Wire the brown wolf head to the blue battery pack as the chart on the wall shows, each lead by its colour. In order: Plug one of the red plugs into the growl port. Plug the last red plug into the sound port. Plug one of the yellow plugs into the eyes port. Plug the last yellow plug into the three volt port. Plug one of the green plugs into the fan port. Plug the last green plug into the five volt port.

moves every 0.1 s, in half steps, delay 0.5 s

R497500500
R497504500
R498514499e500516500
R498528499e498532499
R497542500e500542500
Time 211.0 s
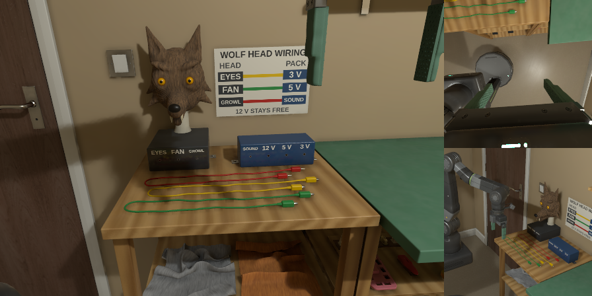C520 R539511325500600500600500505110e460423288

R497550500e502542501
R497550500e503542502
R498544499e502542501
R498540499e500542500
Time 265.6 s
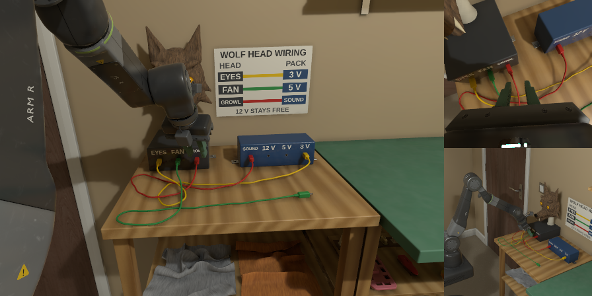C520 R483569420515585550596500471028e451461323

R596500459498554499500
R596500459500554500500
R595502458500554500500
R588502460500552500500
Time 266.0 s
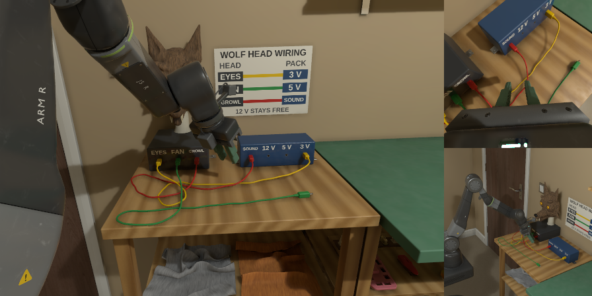C520 R502569413531586541580500440028e456461323

R579502463500546500500
R561512470498536499500
R541528480498524499500
R523534489500514500500
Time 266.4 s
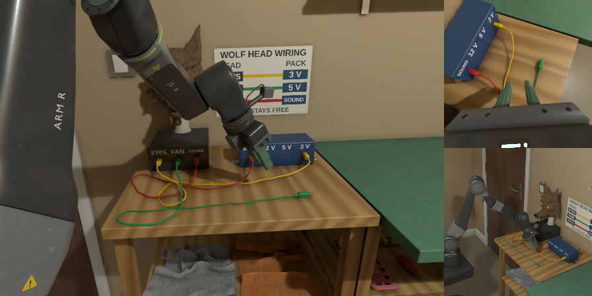C520 R525570403545586523545500411028e462463326

R507528493
R501516496
R497506498
hold
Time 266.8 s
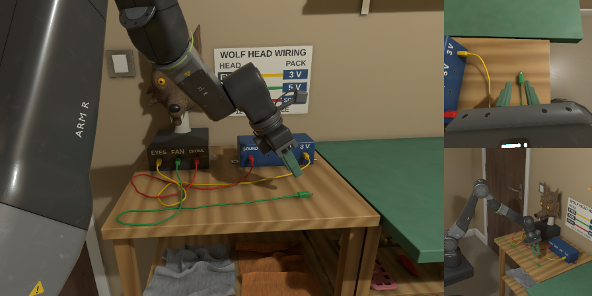C520 R541572396549587508516500401028e470467330

hold
hold
R500498497
R500500497
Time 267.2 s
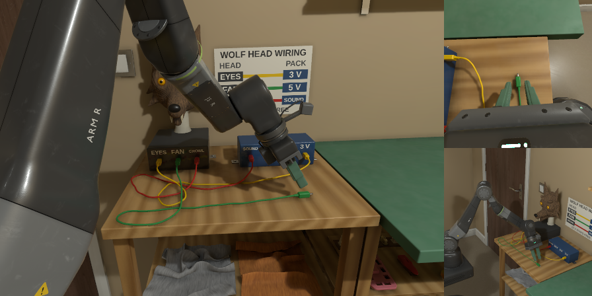C520 R543578395549587506512500401028e473470333

R503510500
R506522499
R508530499
R508530499
R506524499
R504516498
R501508498
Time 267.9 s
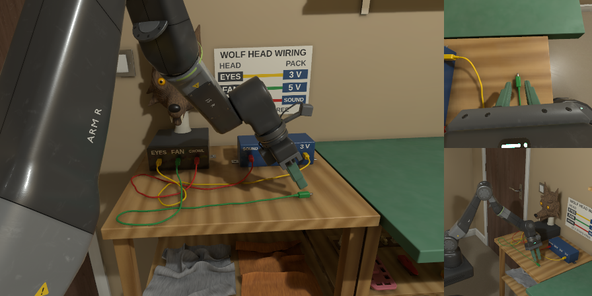C520 R543579395549587506512500401028e473470334

hold
hold
R498498499500498500472
hold
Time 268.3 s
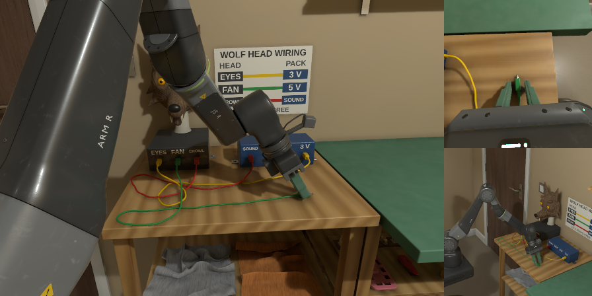C520 R545585396549587506512500401028e476473337

hold
hold
hold
hold
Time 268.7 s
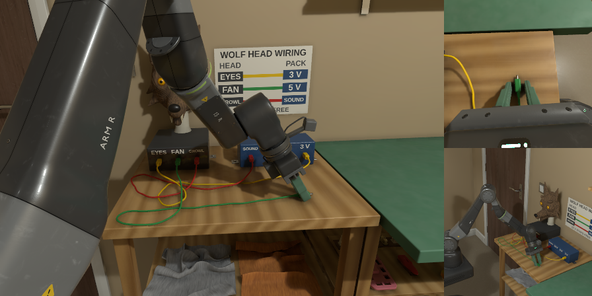C520 R546586396549587506512500401028e476474338

R498478499
R498456499
R498432503500492500500
R499422512500482500500
R501438523500468500500
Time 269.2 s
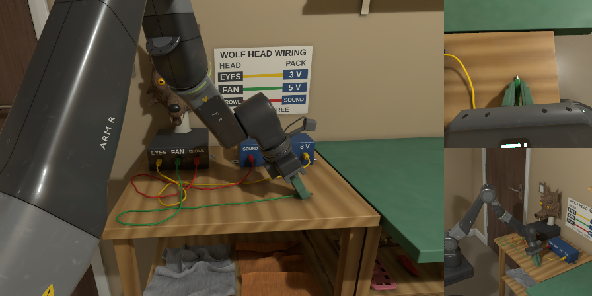C520 R546586396549587507513500401012e476474338

R501464533501454498500
R501486540501448498500
R501494540501446498500
R499498539500444500500
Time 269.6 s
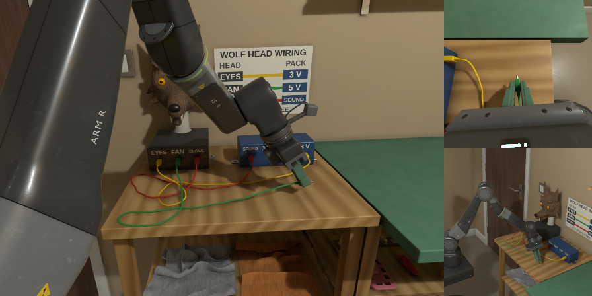C520 R546576396549587509517500402012e474471334

R497498538500444500500
R496500539501444498500
R497500538501444498500
R497498535500444500500
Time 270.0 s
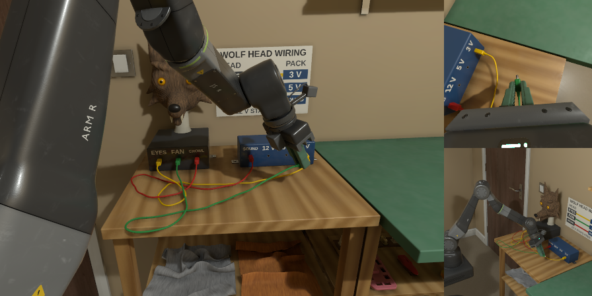C520 R546570404544586524549500413012e473468330

R496498536500444500500
R496498536500444500500
R494498535502446501500
R494506535502450501500
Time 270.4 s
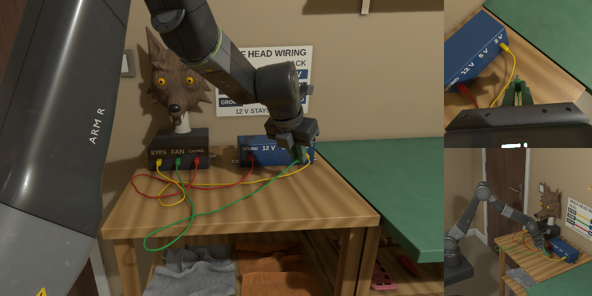C520 R546570413531586540580500440012e476469331

R495516538501456498500
R496528536501470498500
R497536532500484500500
R497530525
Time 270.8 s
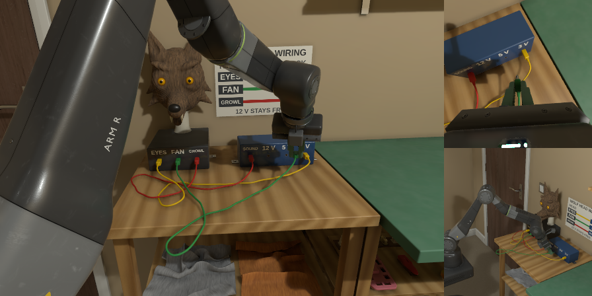C520 R546570421512586549597500476012e481473333

R497520515
R496508505
hold
R498498499
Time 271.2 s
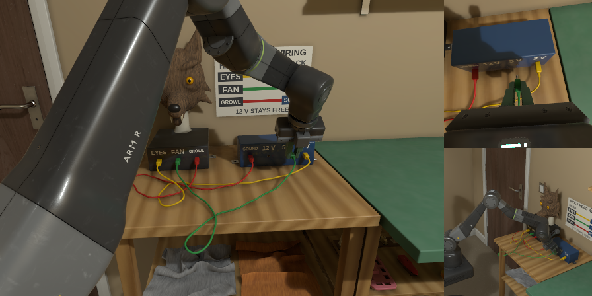C520 R545575429499586551600500503012e488480339

hold
hold
R498498503
R500498507
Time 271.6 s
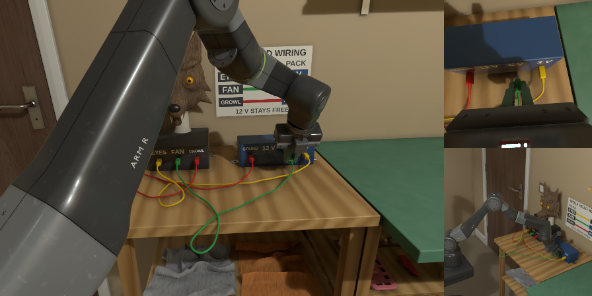C520 R545579432498586551600500504012e489484343

R500498510503500500500
R497496510
R496496509
R497498510
R499498509
R499498509
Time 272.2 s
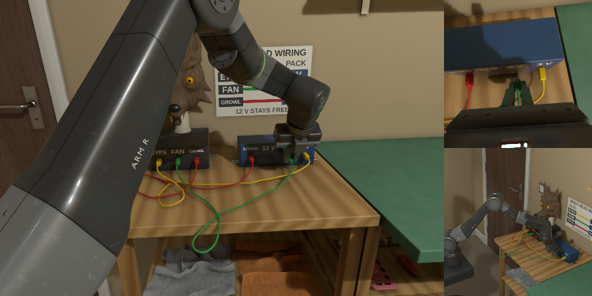C520 R545579434498586551600500504012e489484344

R497498510
R498498513
R498498516
R499498519
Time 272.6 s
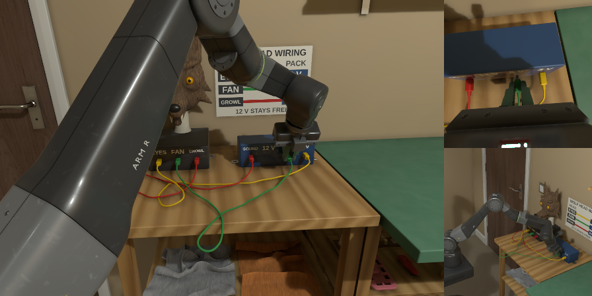C520 R545579436498585552600500504012e489485345

hold
R499498512
hold
hold
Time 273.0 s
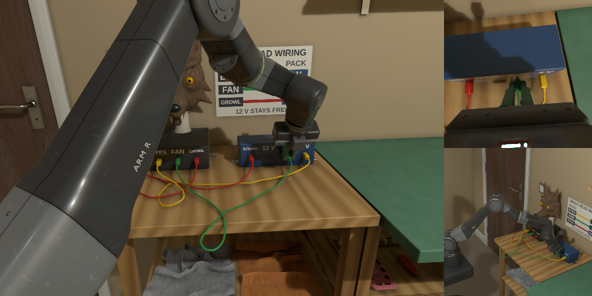C520 R545579437498586551600500505012e489486346

R499498502
R499498494
hold
hold
R498498496500500500516
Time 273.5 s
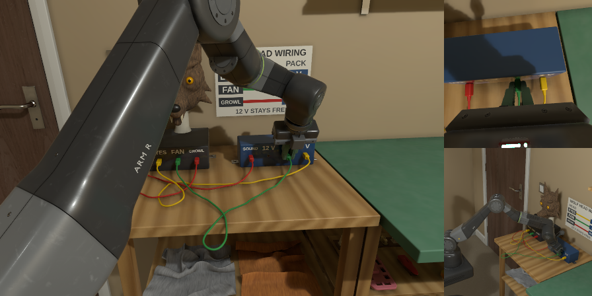C520 R545579439497586550600500505012e490487347

hold
hold
hold
hold
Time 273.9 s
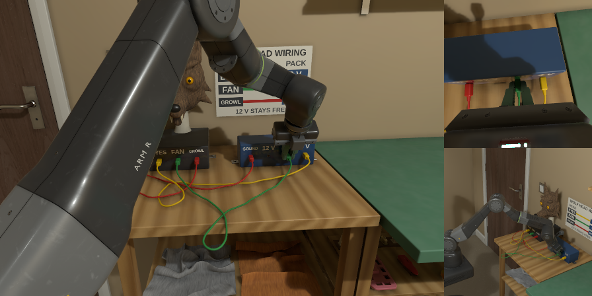C520 R545579439498585552600500504012e489486346

hold
R498494496
R499480487
R500464476500500500504
R500444458
R500432446500500500514
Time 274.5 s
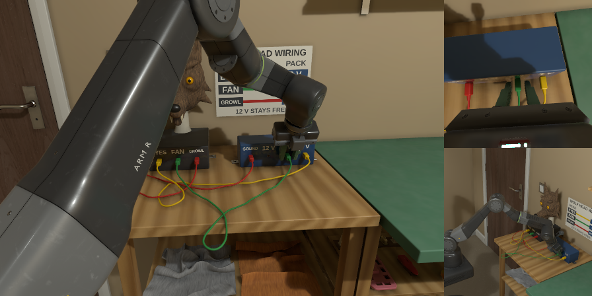C520 R545579438498585552600500504028e489486346

R502422430
R503424421500500500510
R503428421
R501438427499500502506
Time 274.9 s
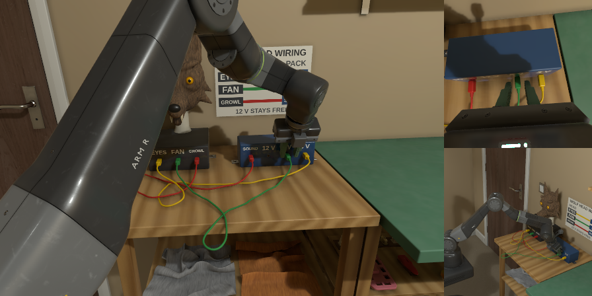C520 R545575436498585552600500504028e489484344

R500448438
R501458451
R499470464
R500480476
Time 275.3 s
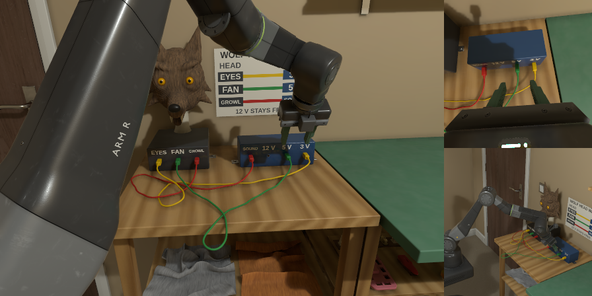C520 R545560422498585552600500504052e485473331

R499490487
R499496494498500499503
hold
hold
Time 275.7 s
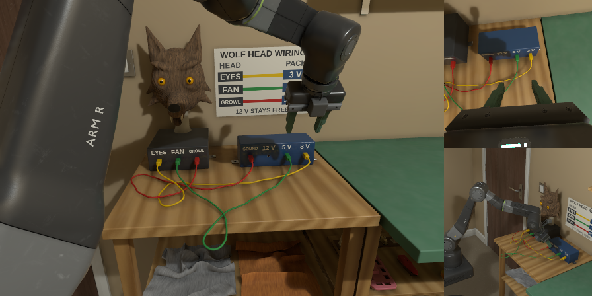C520 R546549409498585552600500504058e481466321

hold
hold
hold
hold
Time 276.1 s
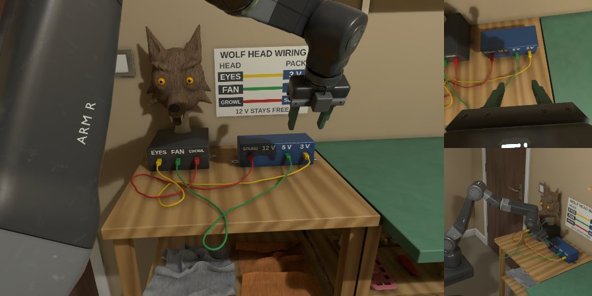C520 R546547405498586552600500504058e480465318

hold
hold
R496498499
hold
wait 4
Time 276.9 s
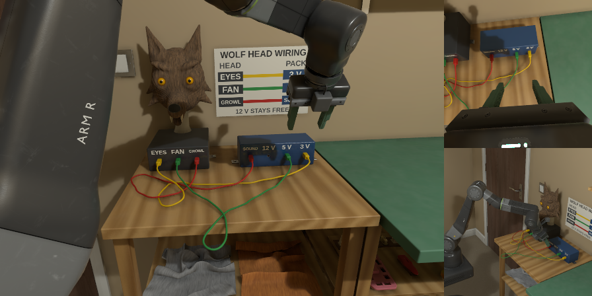C520 R546547406498586551600500504061e480465318

hold
hold
hold
hold
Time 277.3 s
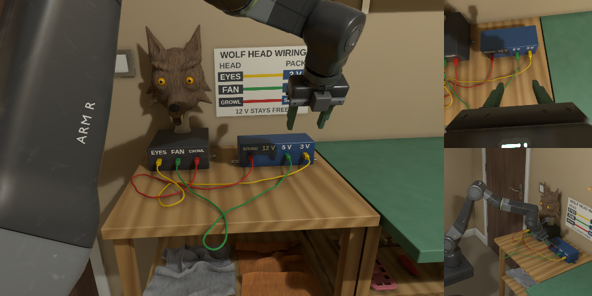C520 R546547406498586551600500504061e480465318

hold
hold
hold
hold
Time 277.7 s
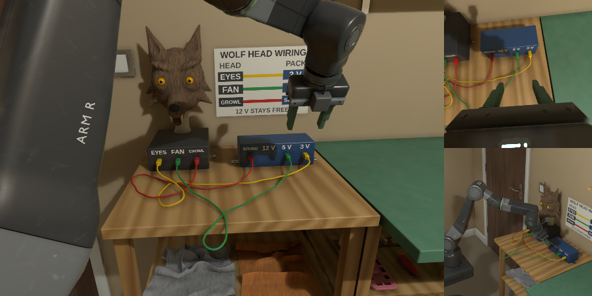C520 R546547406498586551600500504061e480465318

hold
hold
hold
hold
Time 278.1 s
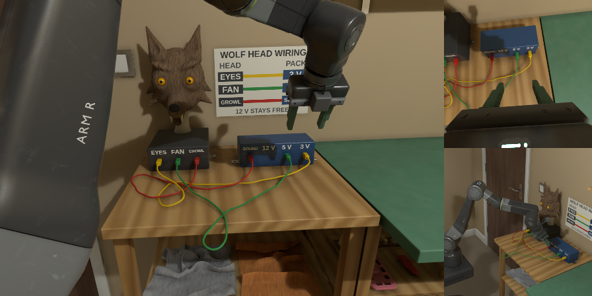C520 R546547406498586551600500504061e480465318

done
